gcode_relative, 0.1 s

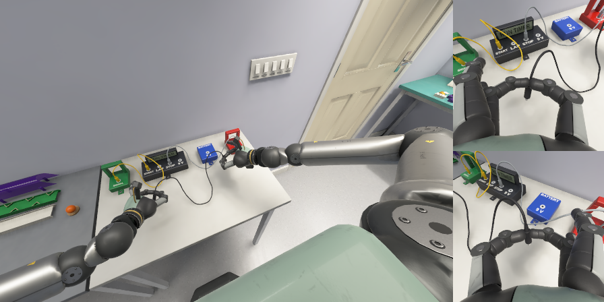R 575 -209 921, 69 51 -51, 60 -80 3, 4, tips 0 -14 128, 23 77 145, 0 8 131, -23 76 145. L 521 92 918, 78 -32 -53, -44 -89 -11, 0, tips 0 10 129, 23 -77 145, 0 -5 131, -23 -83 144. Base. Camera 128 -32 1477, 63 -27 -73, -39 -92 0

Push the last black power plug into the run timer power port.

T1 G91 G1 X5.8 Y3.7 Z1.0 A0.9 B-1.2 C-1.9 S0.0
T1 M100 (middle) 0.0 0.5 1.0
T2 G91 G1 X2.9 Y-6.8 Z2.2 A-0.1 B-1.7 C2.1 S0.0
